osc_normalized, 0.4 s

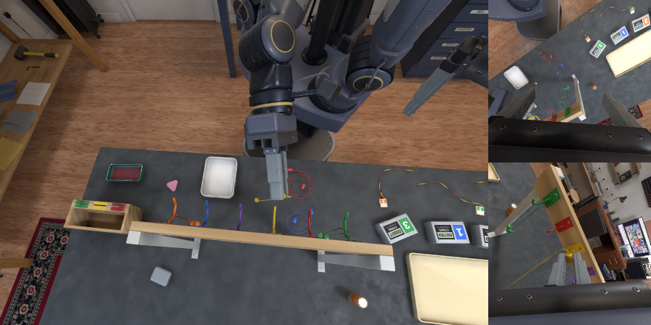R 506 251 1195, 60 64 -47, 60 2 80, 13. L 349 379 1321, 0 0 -100, 0 100 0, 110. Camera 599 292 1570, -23 -29 -93, -67 74 -6

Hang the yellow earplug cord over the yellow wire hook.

[0.115, 0.101, -0.004, 0.000, 0.000, 0.000, 0.84, -0.001, -0.002, 0.001, 0.000, 0.000, 0.000, -1.00]
